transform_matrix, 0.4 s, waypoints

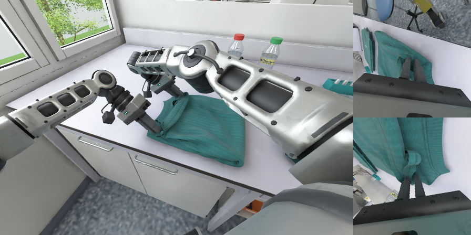R 569 -247 38, -20 -68 -71, 52 54 -66, 13. L 419 -91 36, -49 -52 -70, 48 51 -72, 11. Base. Head -24 45. Camera 114 -33 393, 65 -29 -70, -41 -91 0
right matrix: -0.831 0.521 -0.196 0.569 0.499 0.541 -0.677 -0.247 -0.247 -0.660 -0.709 0.038; gripper: 0.013
left matrix: -0.726 0.480 -0.492 0.419 0.688 0.507 -0.520 -0.091 0.000 -0.716 -0.698 0.036; gripper: 0.011
base: 0.000 0.000 0.000
head: -0.419 0.780

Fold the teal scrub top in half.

right matrix: -0.824 0.539 -0.176 0.570 0.509 0.567 -0.648 -0.245 -0.249 -0.623 -0.741 0.034; gripper: 0.018
left matrix: -0.726 0.504 -0.468 0.420 0.688 0.534 -0.491 -0.090 0.003 -0.678 -0.735 0.034; gripper: 0.012
head: -0.415 0.779
